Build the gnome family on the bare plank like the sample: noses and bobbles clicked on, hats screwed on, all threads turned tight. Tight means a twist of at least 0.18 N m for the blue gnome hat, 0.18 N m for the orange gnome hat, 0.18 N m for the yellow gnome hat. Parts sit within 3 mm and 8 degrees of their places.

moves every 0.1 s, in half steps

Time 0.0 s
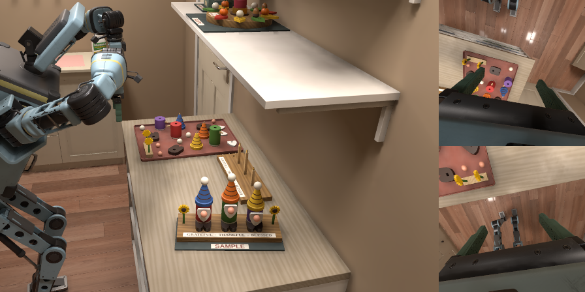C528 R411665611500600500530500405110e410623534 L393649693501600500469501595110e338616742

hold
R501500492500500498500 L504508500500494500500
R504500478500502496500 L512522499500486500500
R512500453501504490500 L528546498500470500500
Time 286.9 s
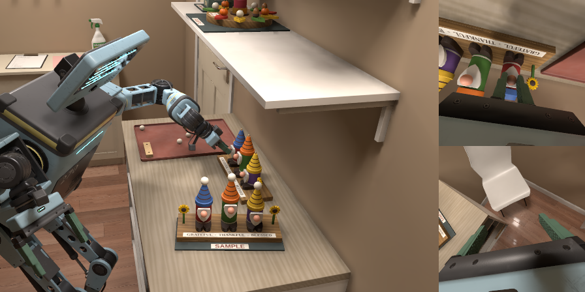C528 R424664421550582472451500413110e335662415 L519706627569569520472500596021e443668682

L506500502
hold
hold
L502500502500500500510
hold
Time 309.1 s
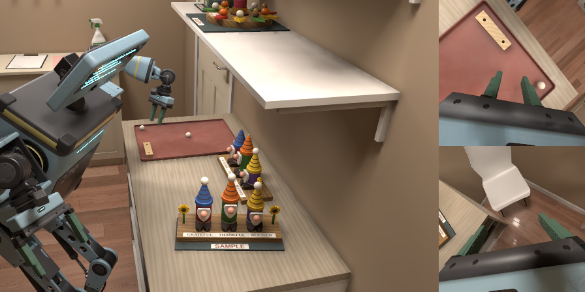C528 R424664421550582472451500413110e334662415 L432708689475593473424498565041e374638694

L407532586492538505500e463500489
L418528577492534503500e471500490
L438520555494524502500e481502493
L463512535498516502500
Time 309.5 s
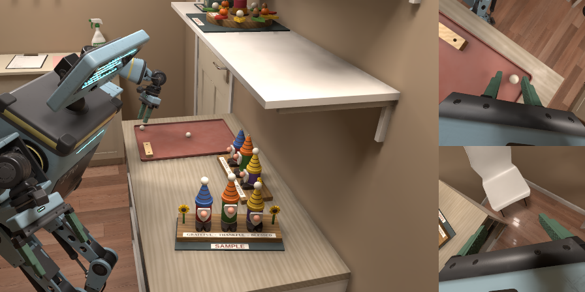C528 R424664421550582472451500413110e335662415 L416713703467591474439501579041e367639692

L485506517500508502500
L496502504
hold
hold
hold
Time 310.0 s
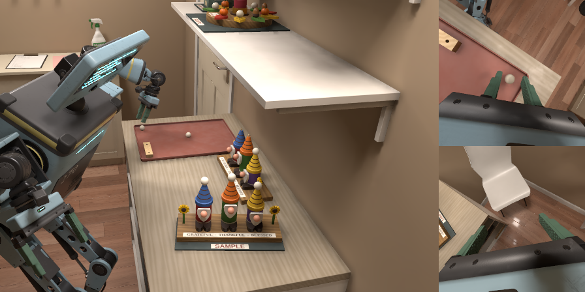C528 R424664421550582472451500413110e335662415 L415714704466591475441500581041e366638692

L502502502
L504508504
L504520502
L502530500
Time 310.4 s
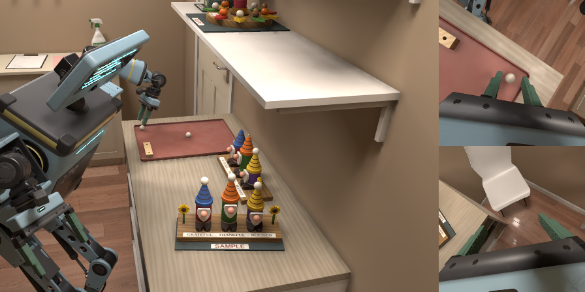C528 R424664421550582472451500413110e335662415 L416717705466591475441500581041e368639692

L500536500
L500540500
L500532500500502500500
L500520500
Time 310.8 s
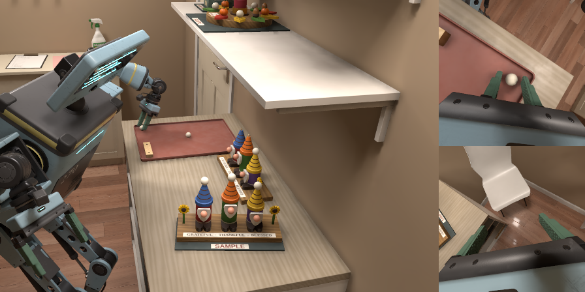C528 R424664421550582472451500413110e335662415 L416724705465590475441500581041e370641693

hold
hold
L500500500500500500475
hold
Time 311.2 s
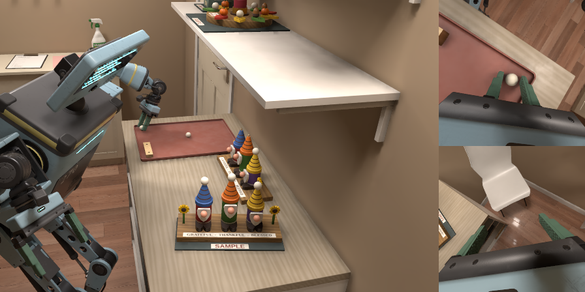C528 R424664421550582472451500413110e335662415 L416725705465591475442500581028e370641693

hold
hold
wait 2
L504490498500498500500
L511476491502494498500e494500498
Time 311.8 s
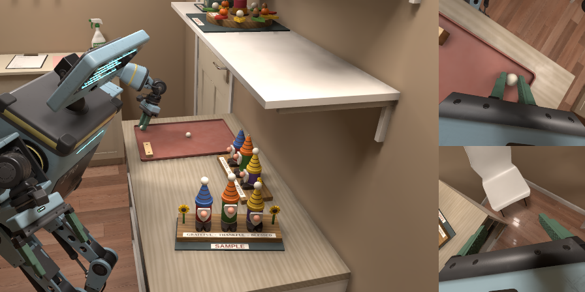C528 R424664421550582472451500413110e335662415 L416724705466590475441500581025e370641693

L534464477506486498500e496498498
L559454461508474497500e512498503
L584452447508464497500
L601454436508458495500
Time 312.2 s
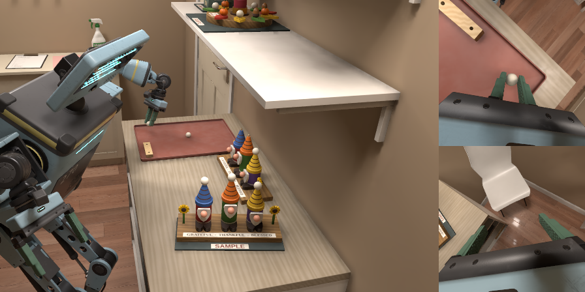C528 R424664421550582472451500413110e335662415 L428715697472593474427497569025e372640694

L609456429508454495500
L609456429508452495500e549508512
L609456429508452495500e557518513
L609456429506452496500
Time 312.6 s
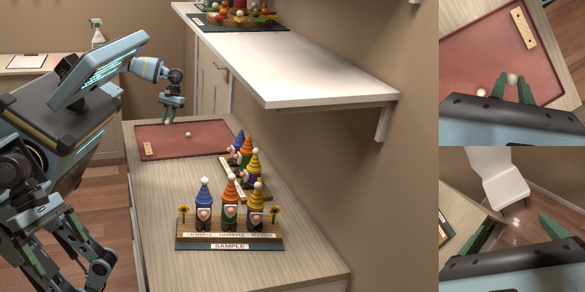C528 R424664421550582472451500413110e335662415 L452705681485595473408497539025e384642697

L611456429504450496500
L611456431502450494500
L611454431500452494500
L609454429500452496500
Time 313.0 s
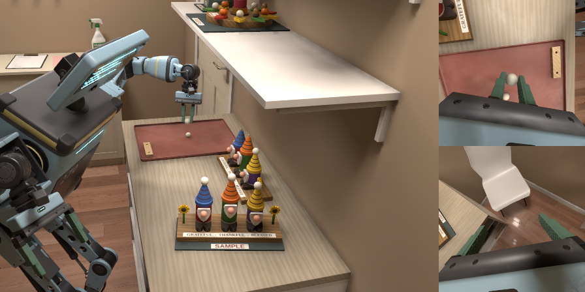C528 R424664421550582472451500413110e335662415 L476694665499596471400500503025e402647698

L609456429498450496500
L611456429496450496500
L611454429496452494500
L609454429496452494500e615542453
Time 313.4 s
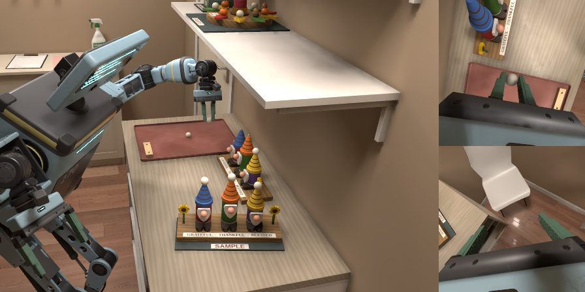C528 R424664421550582472451500413110e335662415 L500684649513595470406502467025e426659692

L611454429492452495500e608526443
L609454429492452495500
L595462438492458497500
L580472447492466497500
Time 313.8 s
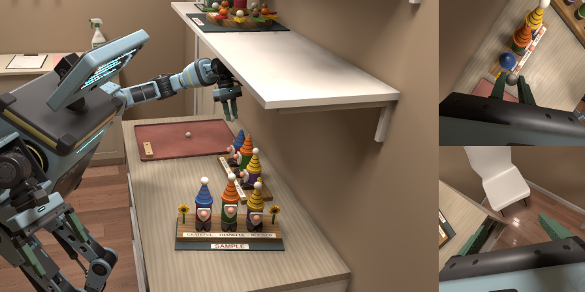C528 R424664421550582472451500413110e335662415 L523675634525592470423501437025e449663678

L555490465494476496500
L529506484498486496500
L512516495
L502520500
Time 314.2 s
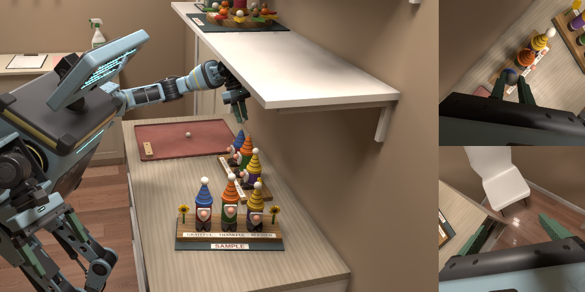C528 R424664421550582472451500413110e335662415 L531674629531591471431500427025e454663673

L500516502
L500510500
hold
hold
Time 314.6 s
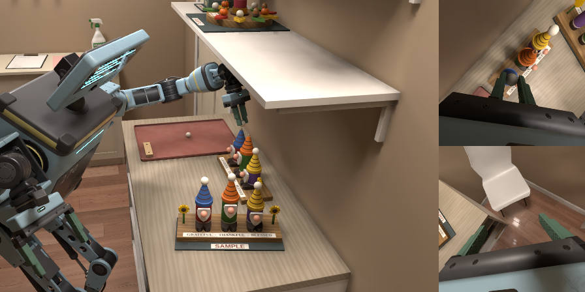C528 R424664421550582472451500413110e335662415 L531677629531591471431500428025e453664674

hold
L498504502498500500500
L498506502
L498508500
L500510500
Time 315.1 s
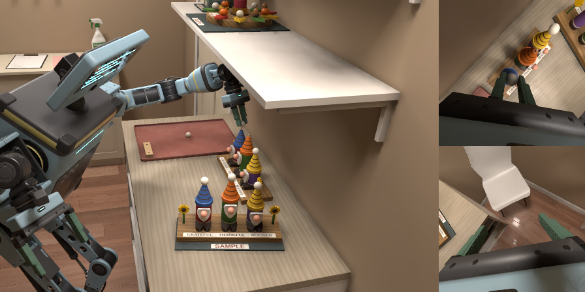C528 R424664421550582472451500413110e334662415 L531678629531590470431500428025e453665674

L500512500
L500514500
L500512500
L500508500
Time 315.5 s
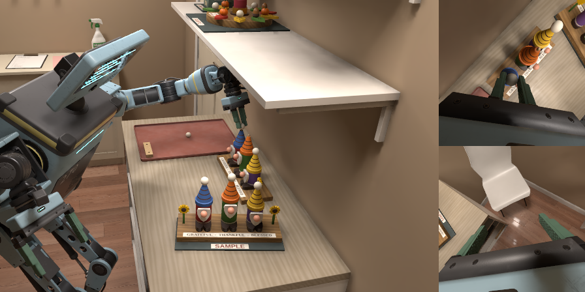C528 R424664421550582472451500413110e334662415 L531681629531590470431500428025e452666675

L500504500
hold
hold
hold
L500502500
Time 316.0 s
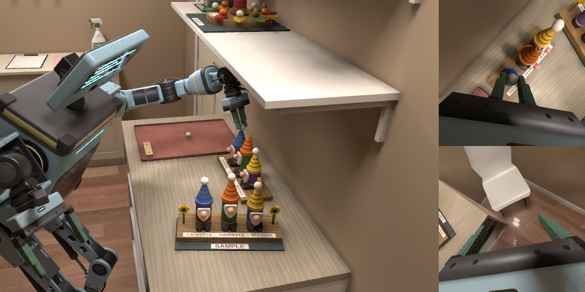C528 R424664421550582472451500413110e335662415 L531681629531590470431500428025e452666675

L500506500
L500510500
L498514500
L500514500
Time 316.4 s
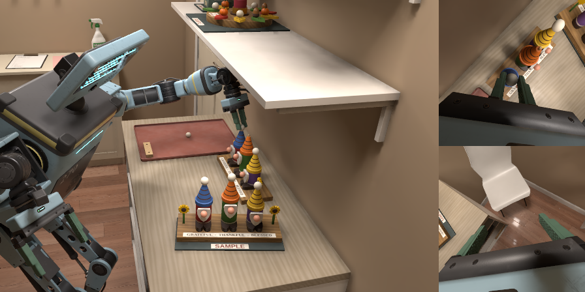C528 R424664421550582472451500413110e334662415 L531682629532590470431500428025e451666675

L498514500
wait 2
L498510500
L498506500
hold
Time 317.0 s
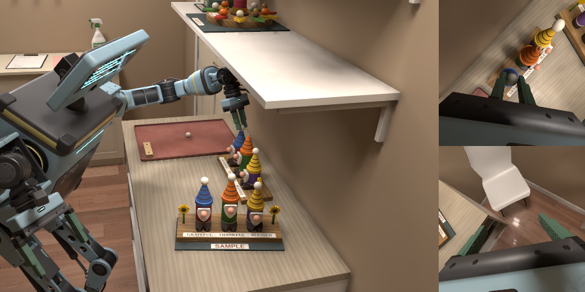C528 R424664421550582472451500413110e334662415 L531682629532590470431500428025e451666675

hold
L500500500500500500500
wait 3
L500500500500500500510
hold
hold
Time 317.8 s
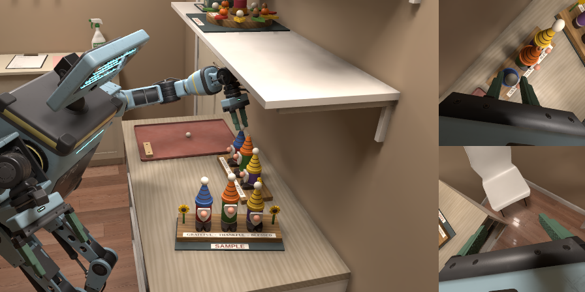C528 R424664421550582472451500413110e335662415 L531682629532590470431500428035e451666675

hold
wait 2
L498490500500500502500
L496478502
L489468511
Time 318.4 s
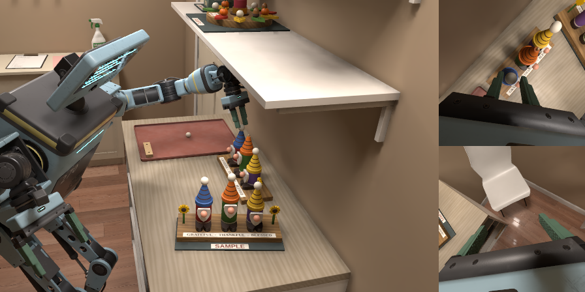C528 R424664421550582472451500413110e335662415 L530679630531590470431499428035e452665675

L476468526
L456494550
L437526569500500500506
L424548582
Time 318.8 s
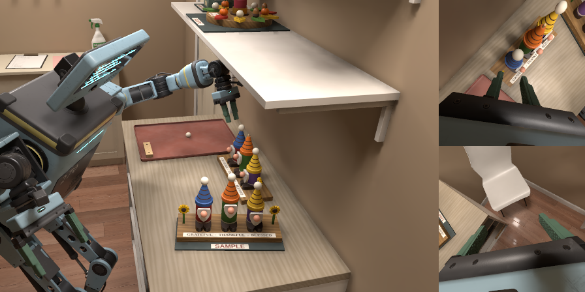C528 R424664421550582472451500413110e334662415 L519680642531590471431500427041e442664684

L419556587
L417560589
L417560589
L417560591e385434521
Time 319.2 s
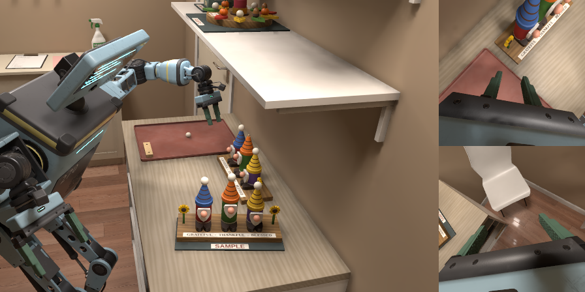C528 R424664421550582472451500413110e334662415 L501693661531591471431500428041e413652696

L417560591
L417560591
L419560589
L423558585e437482495
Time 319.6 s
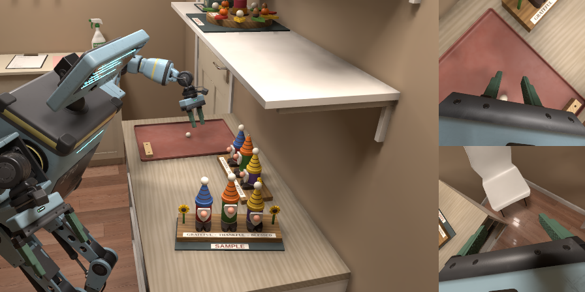C528 R424664421550582472451500413110e335662415 L484706681531590471431500428041e393641697

L430550574e450496496
L448536554
L471522532
L487512515
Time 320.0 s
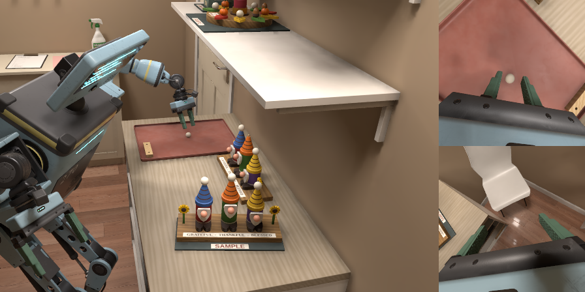C528 R424664421550582472451500413110e335662415 L474714691531590471431500428041e385641696

hold
hold
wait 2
L502502498
L502508498500502502500
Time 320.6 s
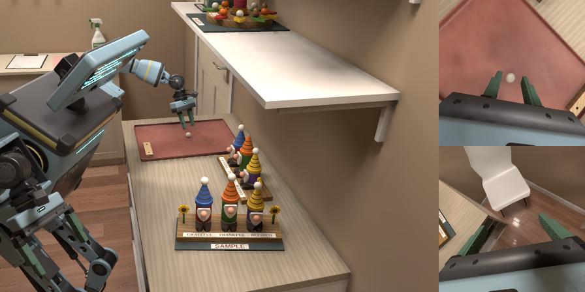C528 R424664421550582472451500413110e335662415 L474714692531591471431500428041e385641696

L502520498
L500530500
L498538500
L498540500
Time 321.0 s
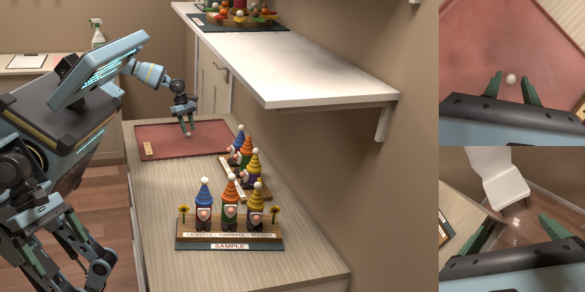C528 R424664421550582472451500413110e335662415 L474720691530591470430500428041e387642697

L500530500
L500518500
hold
L500502500
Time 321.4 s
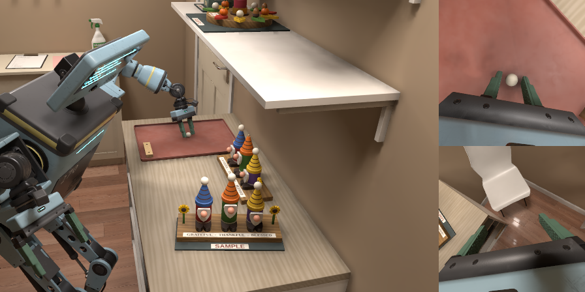C528 R424664421550582472451500413110e335662415 L474725691530591470430500428041e389643697

L500500500500500500475
hold
hold
hold
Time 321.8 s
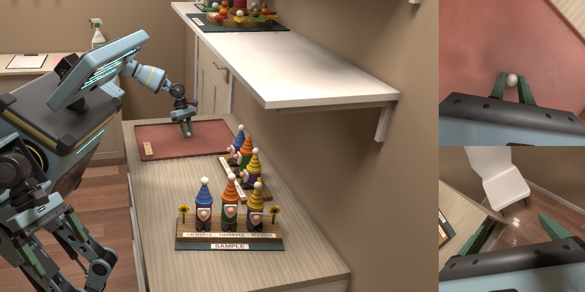C528 R424664421550582472451500413110e335662415 L474725691530591470430500428025e389643697

hold
hold
L504488496
L509474489
L524454470
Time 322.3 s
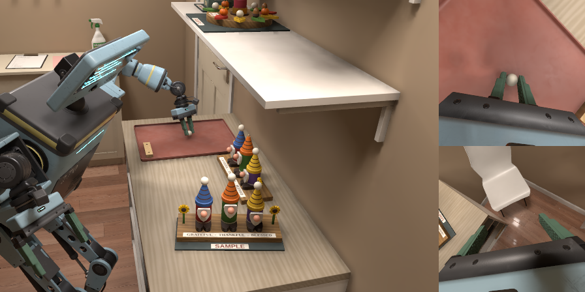C528 R424664421550582472451500413110e335662415 L475721689530591470430500428025e388642697

L540438449e512498501
L558430425
L569430412
L573430406
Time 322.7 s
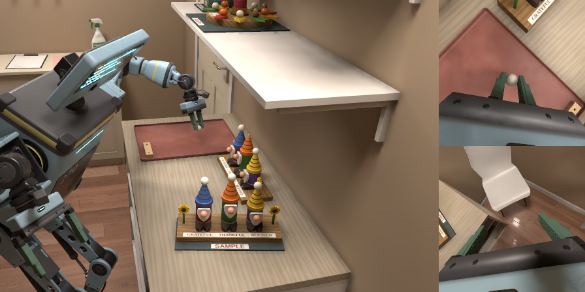C528 R424664421550582472451500413110e334661415 L488705673530591471430500428025e395643697

L573428406
L575428406
L575430406
L573430408
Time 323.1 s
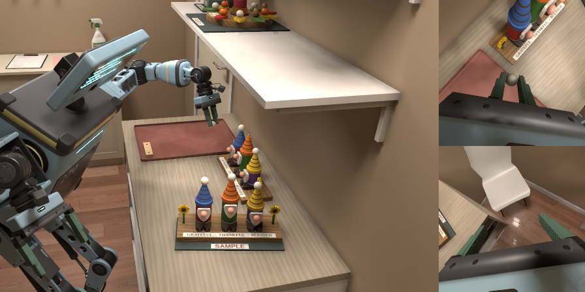C528 R424664421550582472451500413110e334661415 L504689652530591470430499428025e415652696

L573430408
L574430404e637556435
L576434402e630528421
L578444397
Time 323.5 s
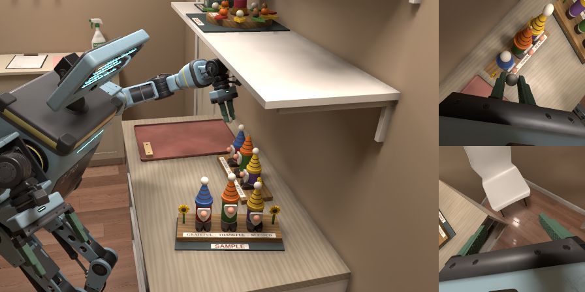C528 R424664421550582472451500413110e335662415 L521675631530591470431499428025e443664682

L576458398502500498500
L571470404
L563482417
L543498442
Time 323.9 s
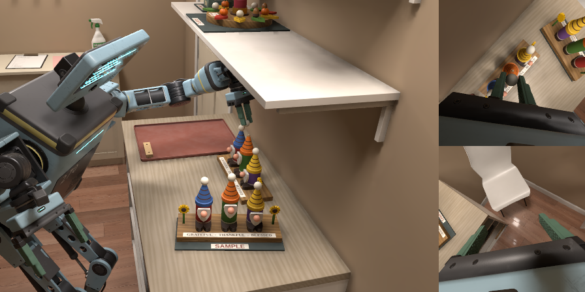C528 R424664421550582472451500413110e335662415 L535669611530591470431499428025e463662662

L524510468
L511518487
L504522498
L500518502500500500500
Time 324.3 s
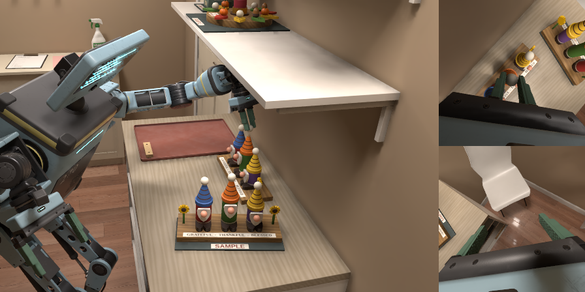C528 R424664421550582472451500413110e334662415 L537673609530591470431500428025e465663659

L500510502
L500504500
hold
hold
L498502502
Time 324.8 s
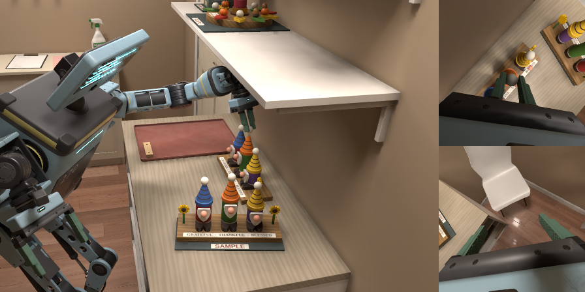C528 R424664421550582472451500413110e334662415 L537673609530591470431500428025e465664659

L496506502
L498508500
L500508500
L500512500
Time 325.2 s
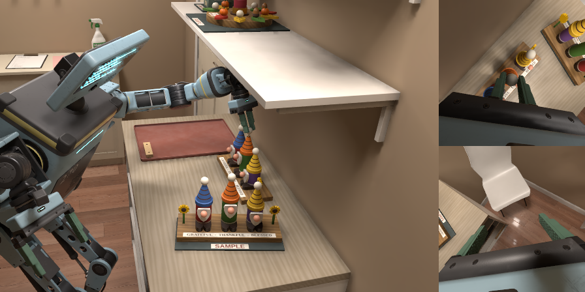C528 R424664421550582472451500413110e334662415 L537675609530591470431500428025e464665660

L498514500
L500510500
L500506500
hold
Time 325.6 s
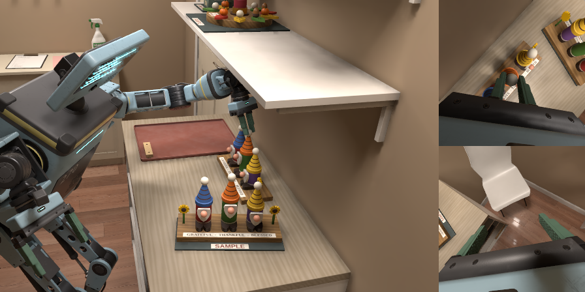C528 R424664421550582472451500413110e334662415 L537677609530591471431500428025e464666660

hold
hold
L500504500
L500506500
L500510500
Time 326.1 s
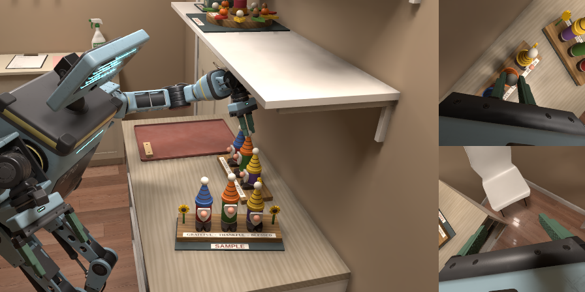C528 R424664421550582472451500413110e334662415 L537678609530591470431500428025e464666661

L500512500
L500512500500500502500
L500512500
hold
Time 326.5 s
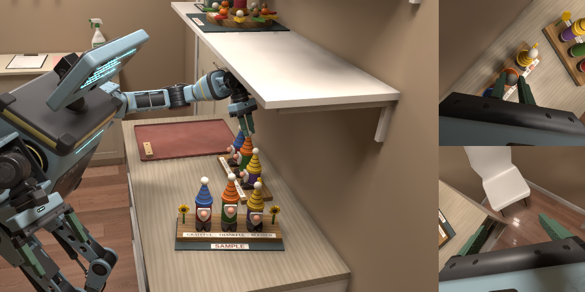C528 R424664421550582472451500413110e334662415 L537678609531590470431499428025e463666661

hold
L498508500
L498504500
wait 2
L500500500500500500500
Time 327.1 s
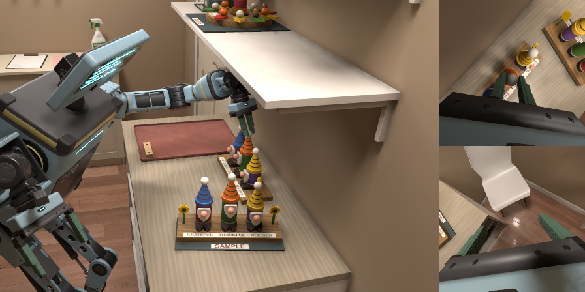C528 R424664421550582472451500413110e334662415 L537678609530590470431499428025e464666661

hold
hold
hold
L500500500500500500510
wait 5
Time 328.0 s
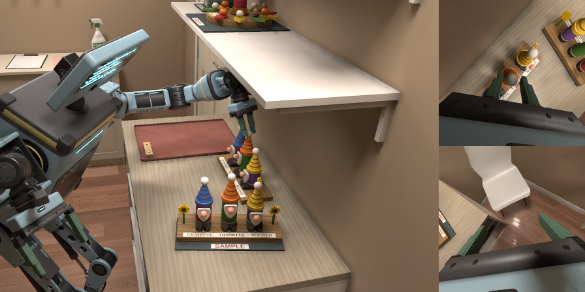C528 R424664421550582472451500413110e334662415 L537678609530590470431499428035e464666661

L498488500
L498472500500500502500
L496450498
L485438493500500500540
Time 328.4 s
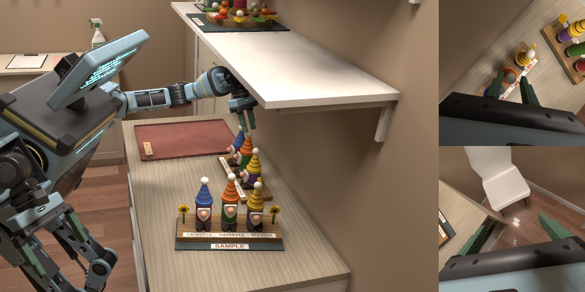C528 R424664421550582472451500413110e334662415 L536672609530591470431499428035e465663659

L459454487500500500540
L432484479500500500540
L408520473500500500537
L389542467
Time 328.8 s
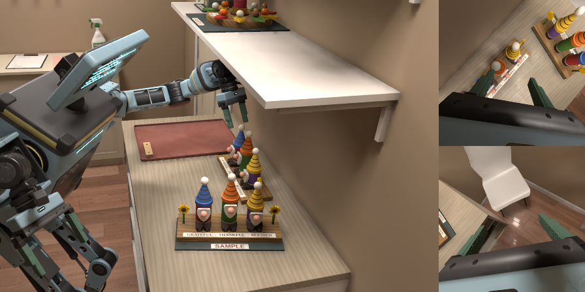C528 R424664421550582472451500413110e334662415 L522668604530591470431499428080e461664664

L387548467
L397546470
L424534478
L453522486
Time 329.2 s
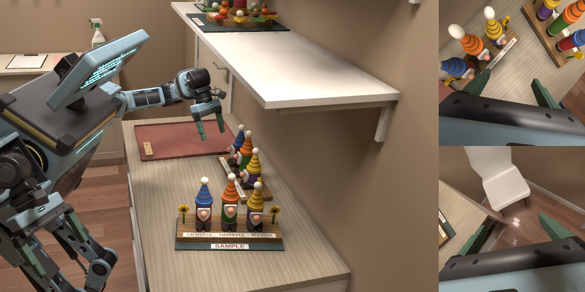C528 R424664421550582472451500413110e334662415 L501677598531590470431500428088e454668672

L477512492
hold
hold
hold
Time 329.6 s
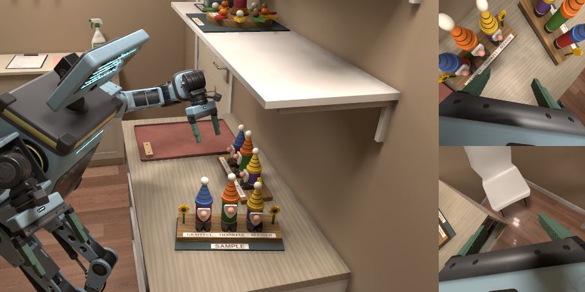C528 R424664421550582472451500413110e334662415 L498679597530591470431499428088e453668673

L500500500
hold
hold
hold
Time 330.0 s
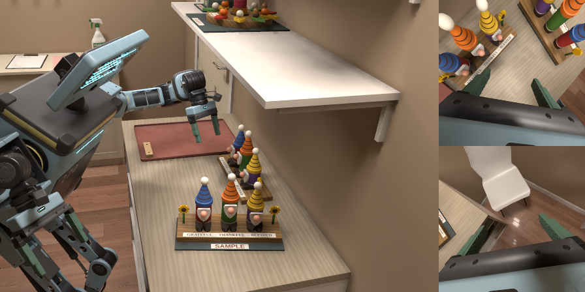C528 R424664421550582472451500413110e334662415 L498679597530591470431499428088e453668673

hold
hold
hold
hold
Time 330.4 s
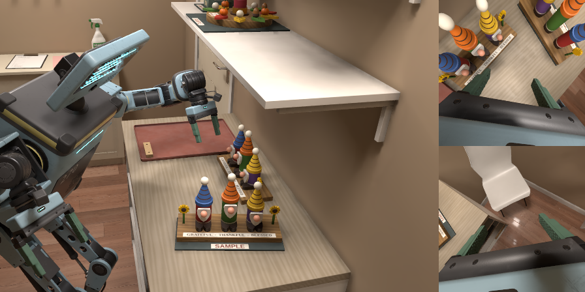C528 R424664421550582472451500413110e334662415 L498679597530591470431499428088e453668673

done
